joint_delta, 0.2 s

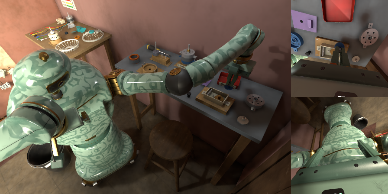R joints 147 11 -80 90 -72 130 -133, 367 3 202, -52 0 -86, -1 -100 0, 110. L joints 137 22 77 66 26 128 -30, 445 662 100, 0 -1 -100, 95 31 -1, 7. Torso joints 73. Base. Camera 738 112 610, -62 28 -73, 50 86 -10

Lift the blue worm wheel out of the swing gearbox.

R500500500499500501499500 L456560505422573485543493 B500500500
